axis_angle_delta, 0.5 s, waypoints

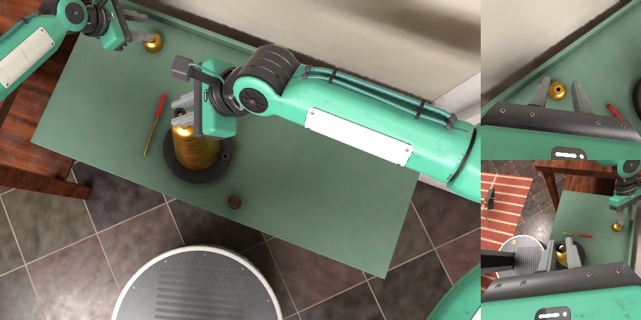R 542 13 359, -8 64 -77, 99 11 -1, 18. L 801 159 95, 29 -58 -76, -90 -45 0, 38. Base. Camera 368 -99 1081, 14 1 -99, 9 -100 1

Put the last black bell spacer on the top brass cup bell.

right position: 0.0 -0.1 -1.0; rotation: 0.29 -0.35 -0.89 0.8; gripper: 0.0
left position: 0.0 0.0 0.0; rotation: 0.88 -0.46 0.14 0.1
base: 0.0 0.0 0.0
